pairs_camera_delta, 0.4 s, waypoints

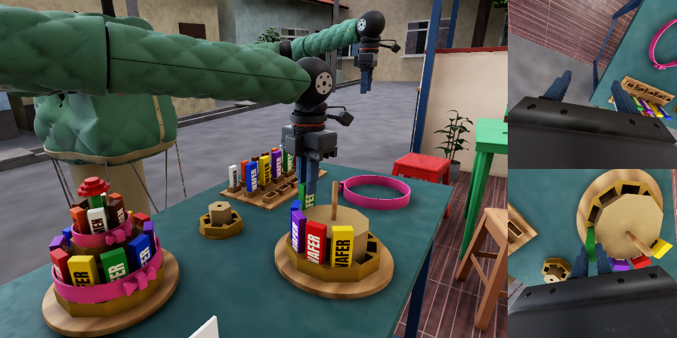R 109 36 641, 4 94 34, 56 26 -79, 15. L 399 -286 1108, 4 94 34, -48 32 -82, 74. Base. Camera 391, -4 -94 -34

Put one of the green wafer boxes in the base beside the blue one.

R: position x=+0 y=+10 z=+3 grip=-5 | L: position x=+0 y=+0 z=+0 | base forward=+0 left=+0 turn_left=+0.0
